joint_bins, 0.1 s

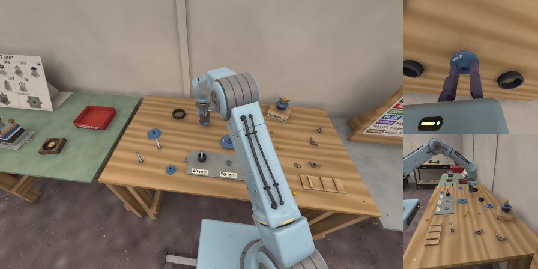R joints -28 51 -6 73 -11 65 -21, 630 266 60, -1 1 -100, -40 91 1, 22. Torso joints 508. Base. Camera 17 194 652, 65 8 -76, 12 -99 0

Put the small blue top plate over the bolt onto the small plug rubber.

125 114 130 150 129 118 129 0 128 128 128 128
